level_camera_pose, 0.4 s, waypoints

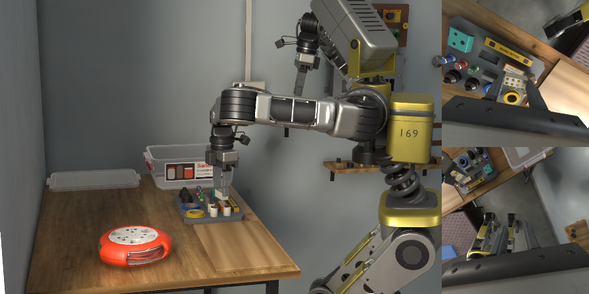R 240 271 1941, -17 99 0, 2 0 100, 30. L 7 520 1710, 0 100 -1, 44 -1 -90, 45. Base. Camera 594, 0 23 97, 100 -1 0
R560568735483599500502500600030 L502630678500600499544499410045 B500500500

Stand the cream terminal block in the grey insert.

R560568735483599500502501600030 L499634695500600500522500402043
